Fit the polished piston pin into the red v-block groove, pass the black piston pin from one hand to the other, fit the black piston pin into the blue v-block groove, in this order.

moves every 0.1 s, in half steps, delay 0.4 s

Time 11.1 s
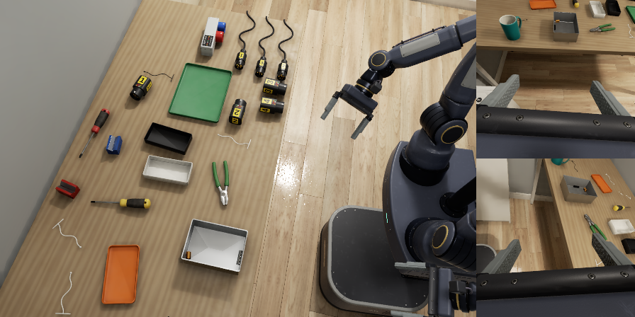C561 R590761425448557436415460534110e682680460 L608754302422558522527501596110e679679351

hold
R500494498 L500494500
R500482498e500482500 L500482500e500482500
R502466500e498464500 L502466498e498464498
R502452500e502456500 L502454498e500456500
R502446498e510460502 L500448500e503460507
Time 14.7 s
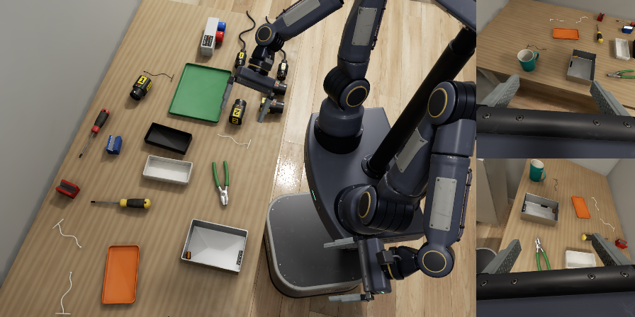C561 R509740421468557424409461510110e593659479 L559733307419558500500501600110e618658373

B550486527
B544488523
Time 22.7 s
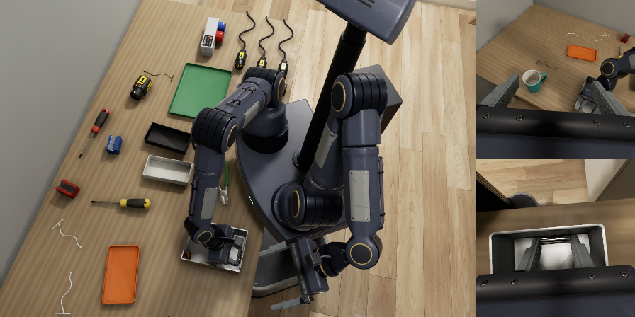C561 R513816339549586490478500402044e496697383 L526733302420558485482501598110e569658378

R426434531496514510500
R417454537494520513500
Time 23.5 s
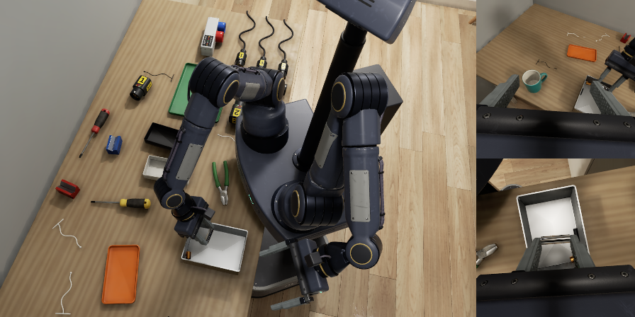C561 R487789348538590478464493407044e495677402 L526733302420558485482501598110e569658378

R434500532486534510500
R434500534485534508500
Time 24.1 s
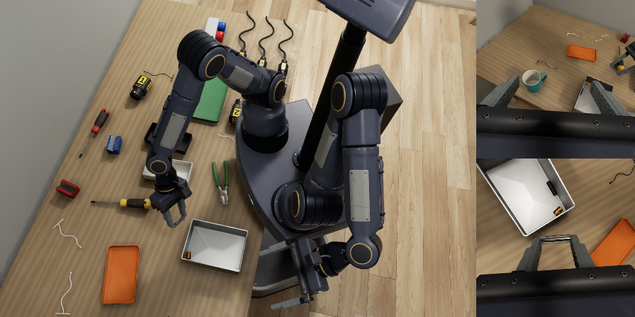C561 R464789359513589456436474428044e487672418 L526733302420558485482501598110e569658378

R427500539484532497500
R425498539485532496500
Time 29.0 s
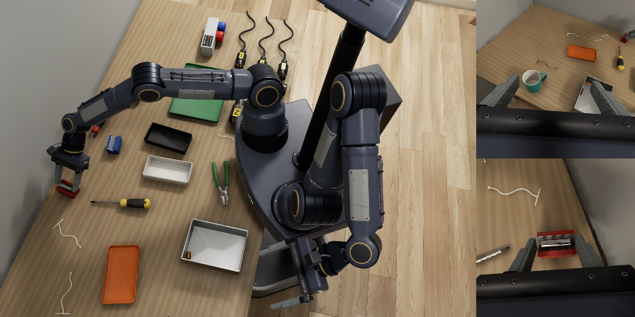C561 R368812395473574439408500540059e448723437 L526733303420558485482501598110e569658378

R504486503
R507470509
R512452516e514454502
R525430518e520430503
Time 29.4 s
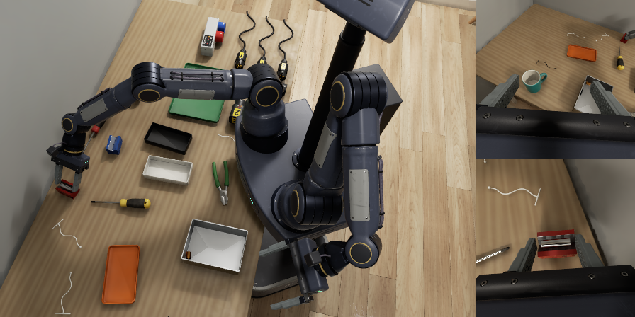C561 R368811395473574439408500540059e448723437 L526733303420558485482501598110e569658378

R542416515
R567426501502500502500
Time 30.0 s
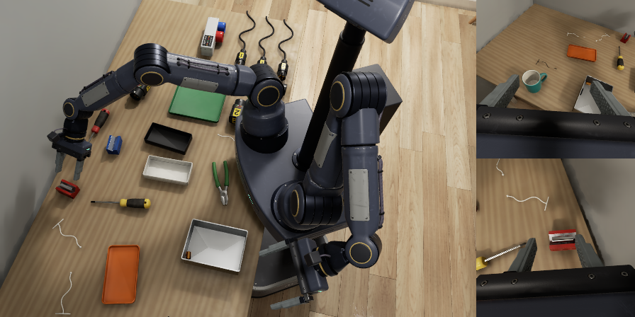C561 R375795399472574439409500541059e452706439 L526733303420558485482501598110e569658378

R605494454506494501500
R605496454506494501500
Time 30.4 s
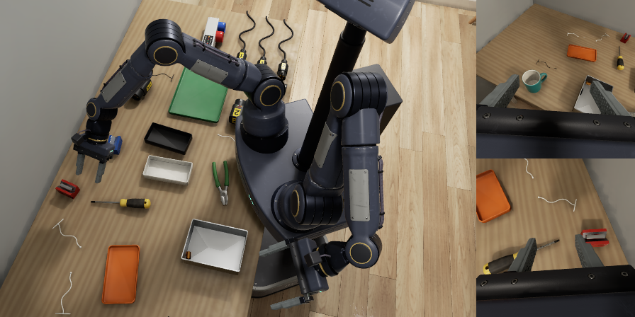C561 R396788392472574439408497539059e463688441 L526733303420558485482501598110e569658378

R603498452506496499500e526476492
R605498454509496497500e523480494
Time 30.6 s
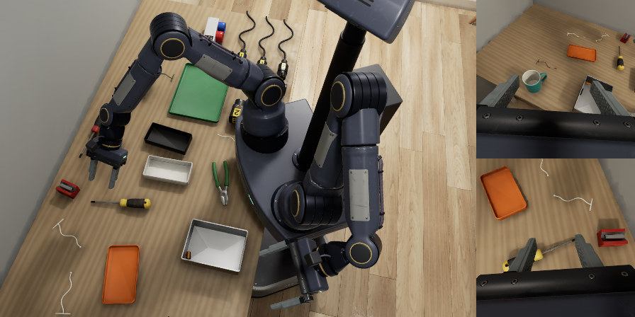C561 R408788386473576440407495537059e467683441 L526733303420558485482501598110e569658378

R603498454509494495500e519484495
R594498458509494495500e506494501
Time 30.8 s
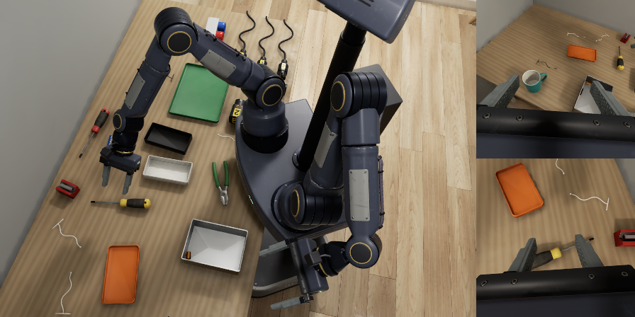C561 R419787381474577442406495535059e470679441 L526733303420558485482501598110e569658378

R585500463509494495500e487508520
R585500463509494495500e489510508
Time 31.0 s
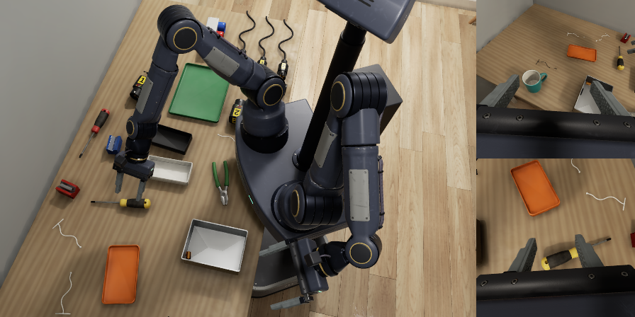C561 R430787376475579443406494534059e473676441 L526733302420558485482501598110e569658378

R594500458509494495500e506500475
R603498452509494493500
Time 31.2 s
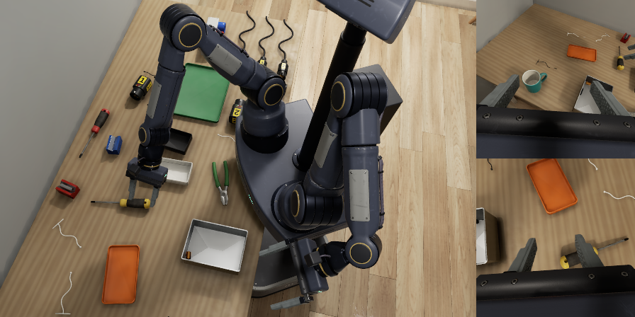C561 R441787371478581446405495531059e475674440 L526733303420558485482501598110e569658378

R603500450511494494500
R601506451511494494500
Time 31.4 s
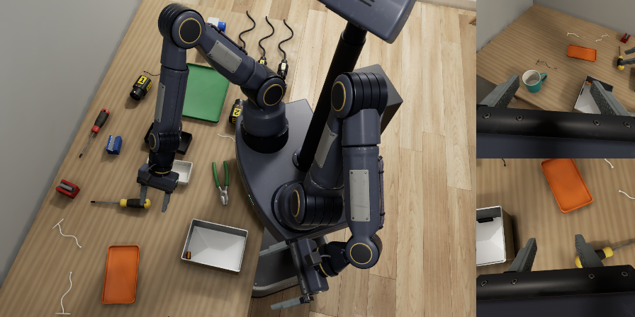C561 R449787367480583448404495529059e474675442 L526733303420558485482501598110e569658378

R601512449509496493500
R589526449507496493500
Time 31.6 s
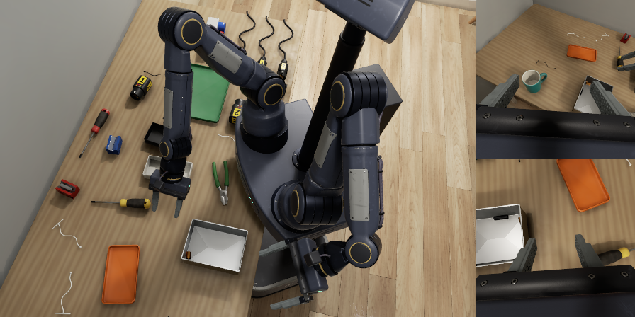C561 R460787362483585451404496527059e475675440 L526733303420558485482501598110e569658378

R566546452
R541554460502498498500
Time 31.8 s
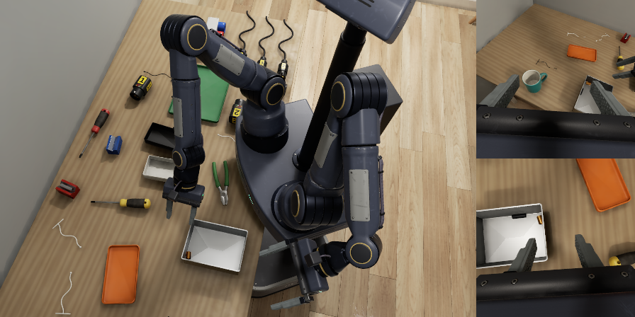C561 R471787357486588454403497524059e477674434 L526733302420558485482501598110e569658378

R518546475
R502528488
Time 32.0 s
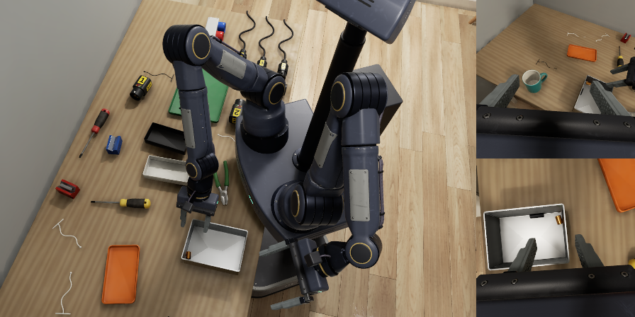C561 R482789351489590457403499523059e479675426 L526733302420558485482501598110e569658378

R498512498
hold
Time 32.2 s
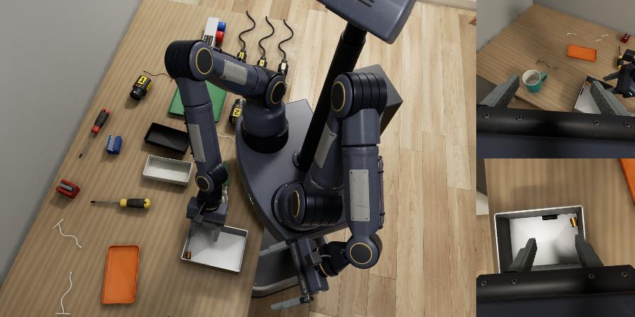C561 R488795346490590458402499522059e480678417 L526733302420558485482501598110e569658379

hold
hold
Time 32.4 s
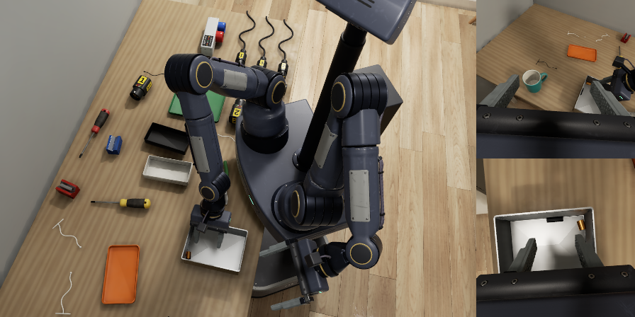C561 R489799343490591459402500522059e480681410 L526733302420558485482501598110e569658379

hold
hold
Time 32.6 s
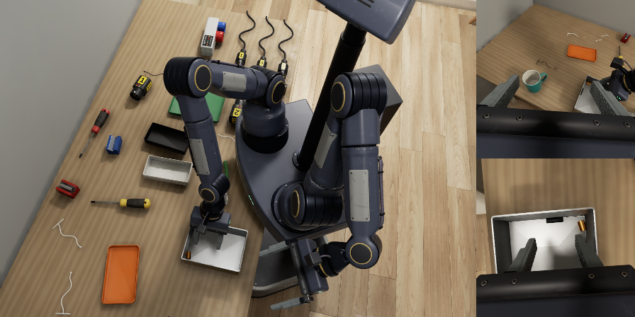C561 R489800343490591459402500522059e480683409 L526733302420558485482501598110e569658378

R499498504
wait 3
R501508496
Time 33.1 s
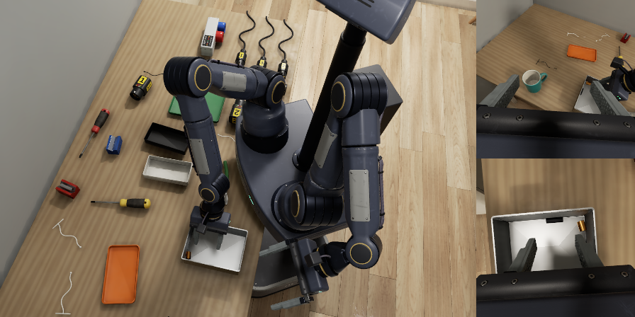C561 R489800343490591459402500522059e479683409 L526733302420558485482501598110e569658378

R500522490
R497542479
R497558471
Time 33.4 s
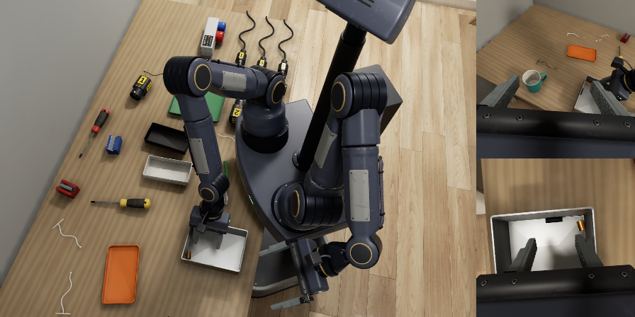C561 R489800343490591459402500522059e479683410 L526733302420558485482501598110e569658378

R495560469
R496550473
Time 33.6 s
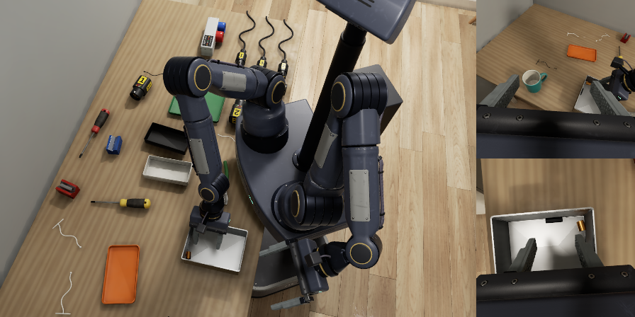C561 R489801343490590459402500522059e479683409 L526733302420558485482501598110e569658378

R497534481500500500500
R498524486
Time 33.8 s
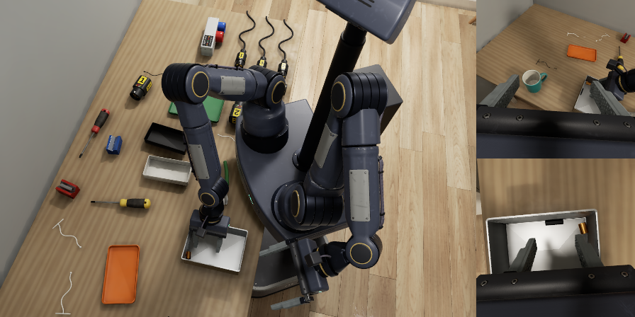C561 R488805341491591459402500522059e478687406 L526733302420558485482501598110e569658378

R499512492
R501506496
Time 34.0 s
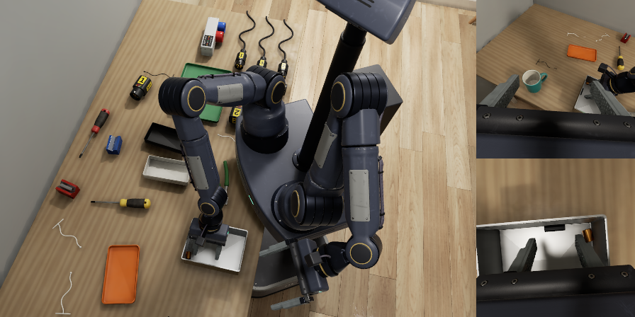C561 R488812337491591459402500522059e476694401 L526733302420558485482501598110e569658378

hold
hold
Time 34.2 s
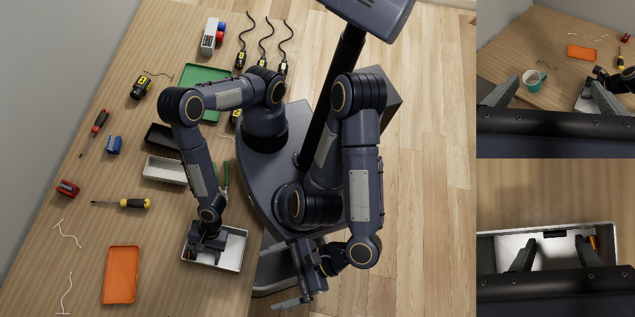C561 R487817334491591459402500522059e475698398 L526733302420558485482501598110e569658378

R502498502500500500460
R502498502500500500460
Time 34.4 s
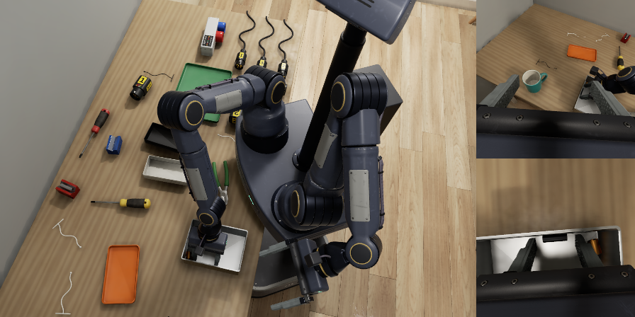C561 R487819333491591459402500522059e475700397 L526733302420558485482501598110e569658378

R500498500500500500460
hold
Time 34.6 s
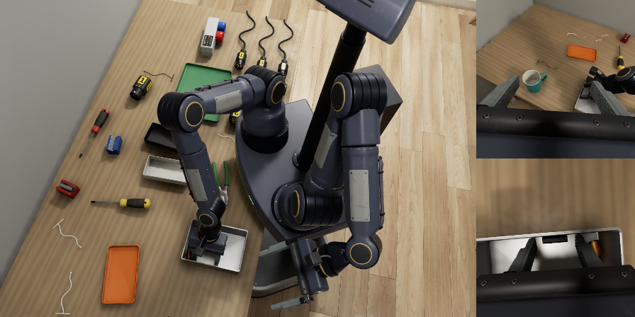C561 R487819333491591459402500522059e475700397 L526733302420558485482501598110e569658378

hold
R502498502498500500460
R502500502498500500490
R502500502500500500490
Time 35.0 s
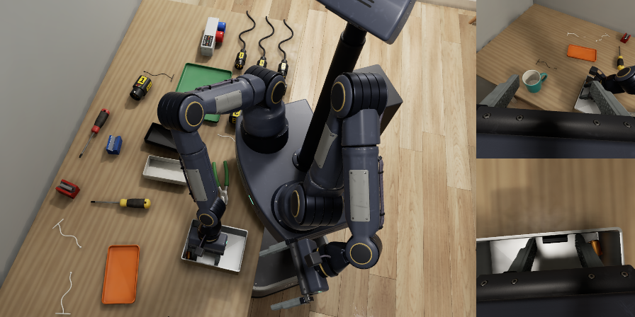C561 R487819333491591459402500522058e475700396 L526733302420558485482501598110e569658378

R502498502500500500490
hold
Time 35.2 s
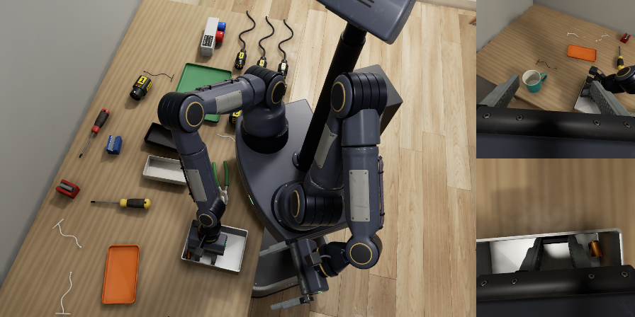C561 R487819333491591459402500522037e475700396 L526733302420558485482501598110e569658378

hold
hold
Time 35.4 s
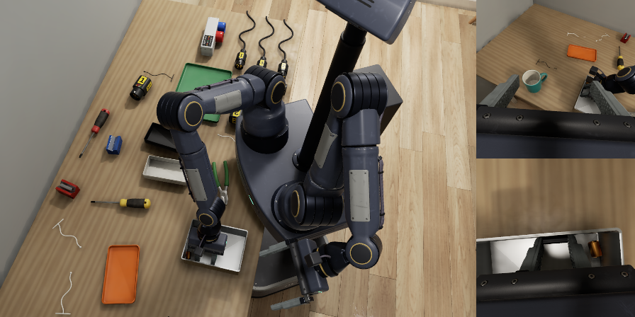C561 R487819333491590458402500522037e474701397 L526733302420558485482501598110e569658378

hold
R502496502 L491502509500500500489
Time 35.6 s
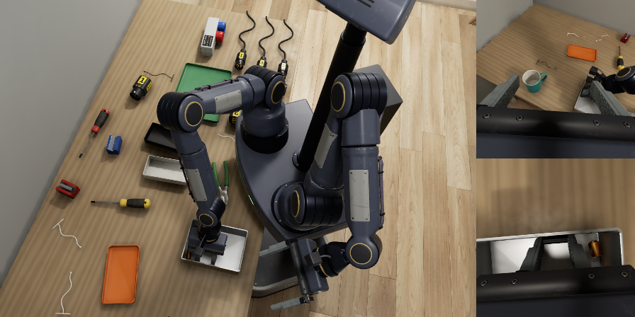C561 R487819333491591459402500522037e474701397 L526733302420558485482501598110e569658378

R501490504 L475506516502500500478
R502476511 L451514527506502501500
R504458515 L430520535510506502468
R507436521 L417524539516508503500
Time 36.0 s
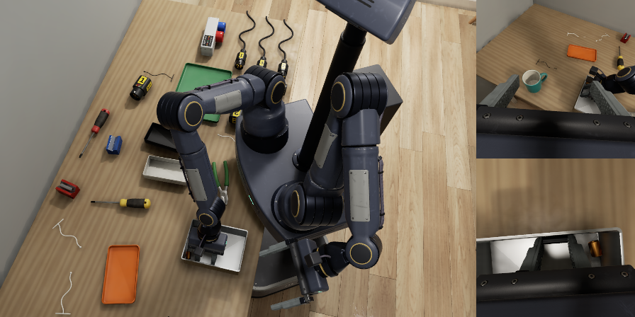C561 R487819333491591459402500522037e474701397 L526733302420558485482501598110e569658378

R505420529 L413524539522512503482
R496408536498500502500 L409524538526516502500
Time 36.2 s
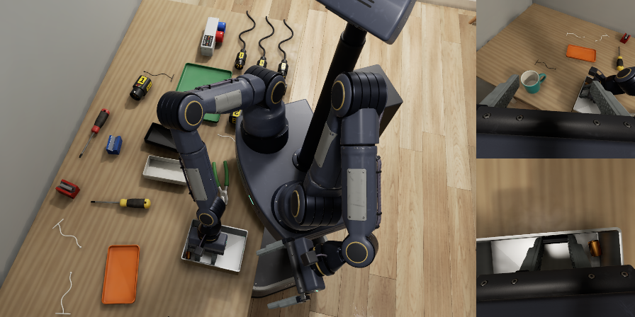C561 R487818333491591459402500522037e475700397 L524734304420559485482500598110e569659379

R484410540495500503500 L409524538528520500489
R461422544489500508500 L411524540526522500500
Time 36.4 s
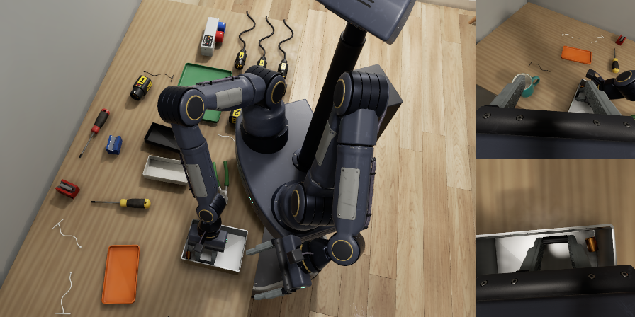C561 R487814334491590458402500522037e476696399 L516736307420559489484496599085e571659379

R436436545482500511500e490464588 L408524542525524498490
R421460540480498513500e452500596 L412524543519526495500
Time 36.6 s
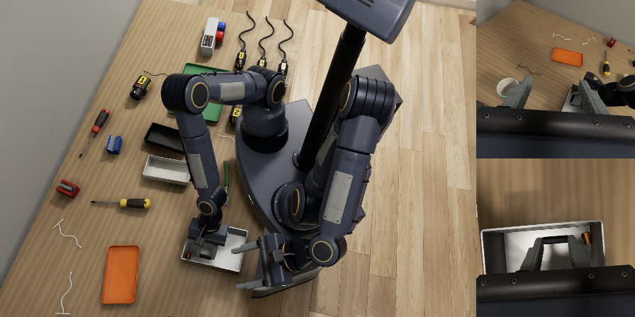C561 R488805337491590458402500522037e479688404 L506739311419559497488488599067e573657372

R407474538477500515500 L412526547515528492489
R403480535477500517500 L415526549512526490500
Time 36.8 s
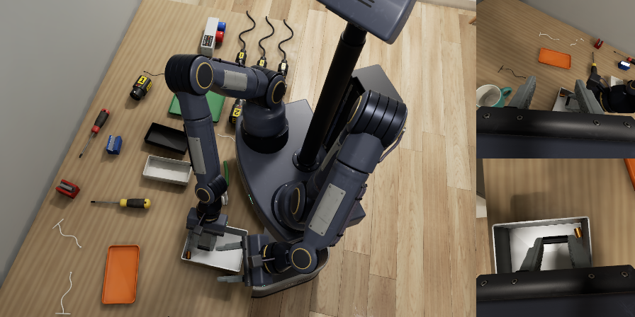C561 R486795341490590457402499522037e481680412 L496742315419559509495478597055e574655359

R401480535475500516500 L415524553510526487500
R404482533475500516500 L420524554507526483500
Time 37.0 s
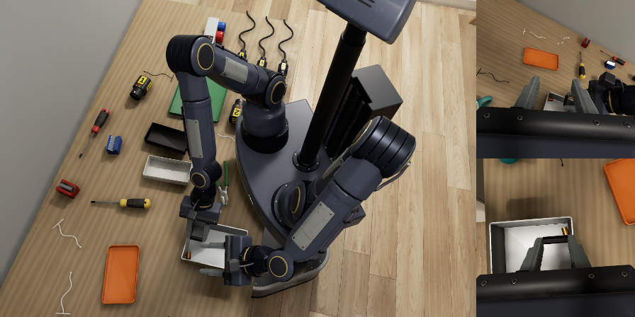C561 R479788346486586451402496522037e480675422 L486745319421558522504469595045e574655343

R403482535477500515500 L424528557501526480500
R405484536482500511500 L426530559498524477500
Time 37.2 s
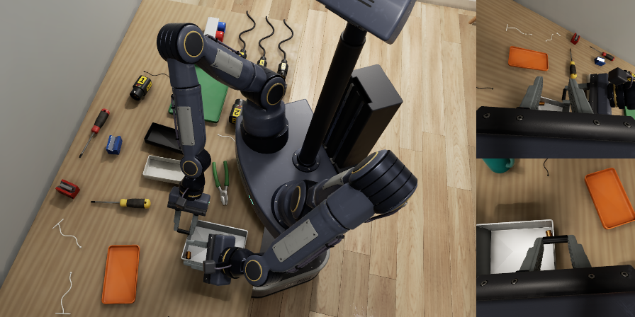C561 R469785350482581444403493522037e473678433 L477748324426558534513463592034e571659326

R418486531487500508500 L432532558498522475497
R442490523493500505500 L436534559498516477500
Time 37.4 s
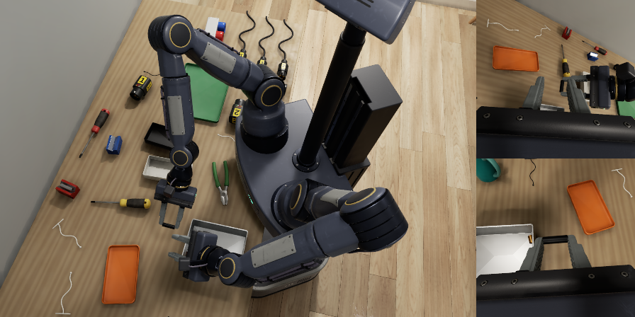C561 R458783354477574437403489523037e466683445 L467751329433560543520458589034e566664312

R463492514 L436540559495512481500
R485494506500500502500 L445546554496508489500
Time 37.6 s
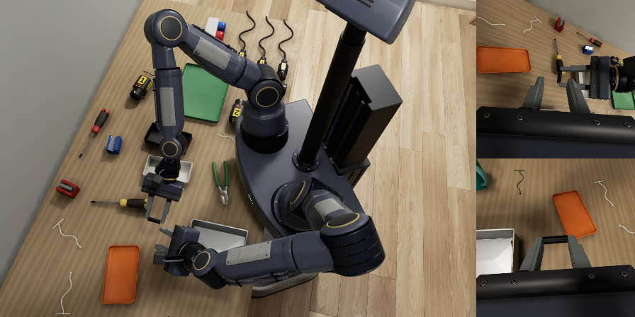C561 R447782357473567431404486524037e461690456 L458754335443565550526456586034e555670304

L455550552499504494500
L474538536
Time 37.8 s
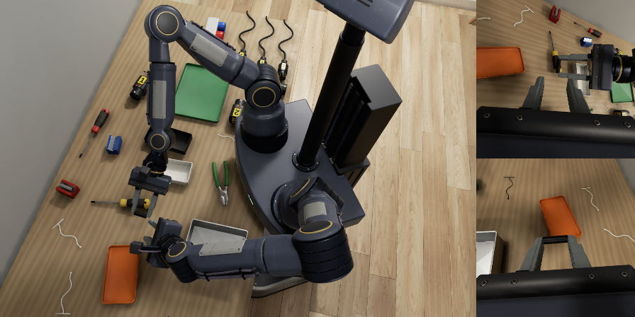C561 R438780361471563428404484524037e460694464 L450758342454570554529454584034e543673303

L486526522
L496512510
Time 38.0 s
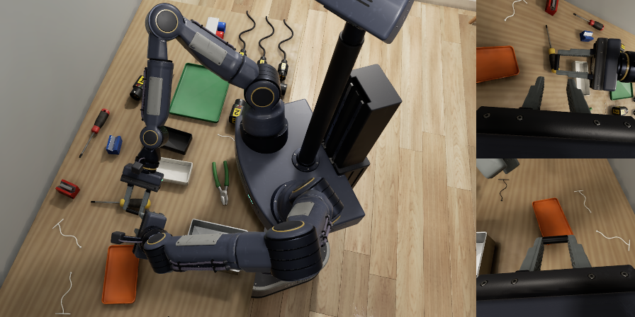C561 R433779362471562427404483524037e460694466 L443762348462574555529453583034e531676305

hold
L502498500
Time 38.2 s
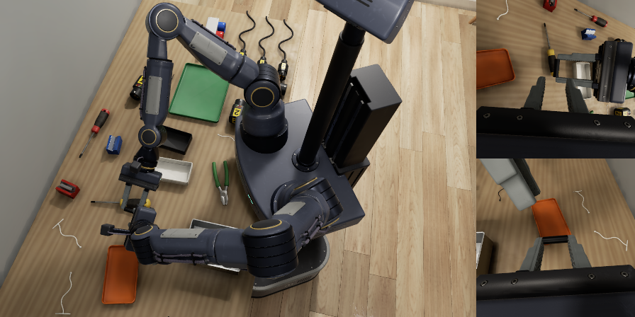C561 R433779362470562427405483524037e460694466 L438768354465575556530452583031e522680306

hold
hold
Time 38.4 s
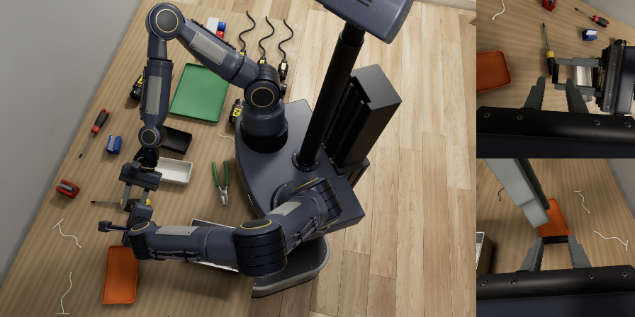C561 R433779362470562427405483524037e460694466 L436771356465575556529452583031e519682307

hold
R502500500
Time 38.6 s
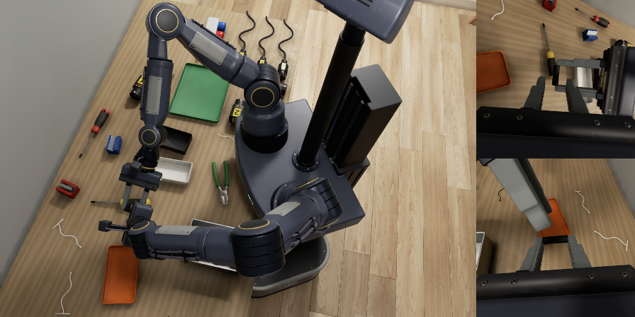C561 R433779362470562427405483524037e460694466 L435772357465575556529452583031e518682307

L504496501
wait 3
L499504506500500500497
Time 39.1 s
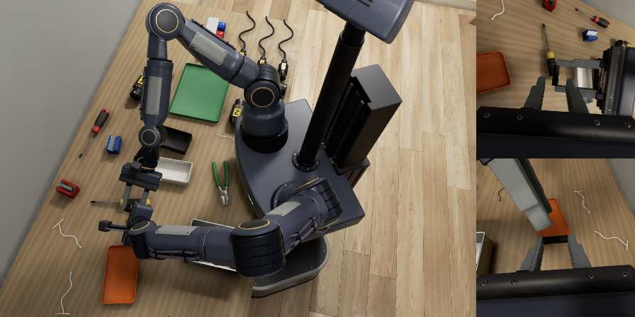C561 R433779362470562427405483524037e460694466 L435772357465575556529452583031e518682307

L496512512500500500494
L491520517
L489526520e474522498
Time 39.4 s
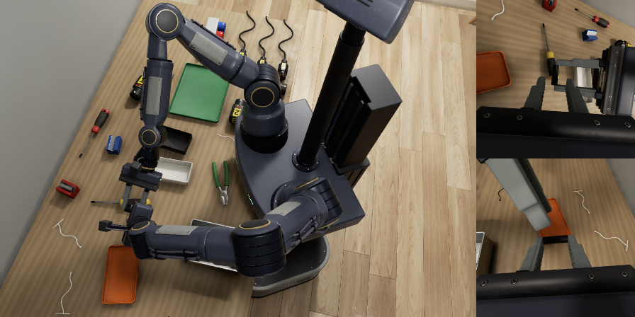C561 R433779362470562427405483524037e460694466 L436771357465575556529452583031e518682307

L491522519
L494518515500500502500
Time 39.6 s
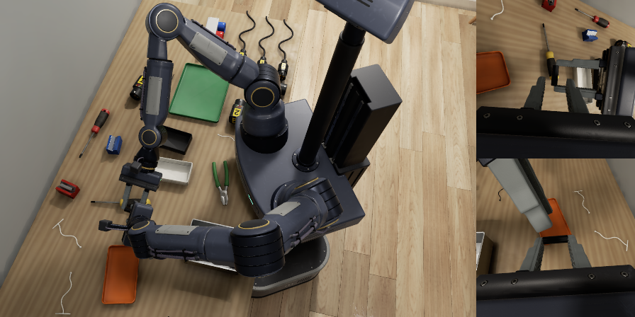C561 R433779362470562427405483524037e460694466 L435772358465575556529452583031e518682307

L498510512
L499504506
